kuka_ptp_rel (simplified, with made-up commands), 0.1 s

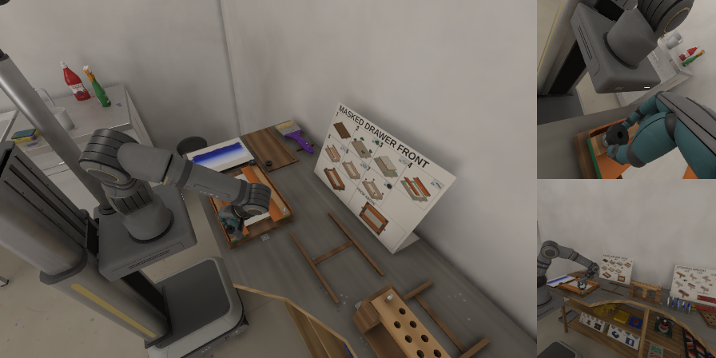R joints 80 28 46 107 -4 87 -151, 290 -172 75, -1 0 -100, -52 86 1, 14, tips 12 20 104, 13 56 105, 6 38 52. Torso joints 513. Base. Camera 233 -615 703, 28 65 -71, 89 -45 -5

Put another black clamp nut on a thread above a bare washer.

PTP_REL {A1 0.06, A2 0.04, A3 -0.06, A4 0.18, A5 -0.07, A6 -0.19, A7 -0.08}
GRIP(0.0)
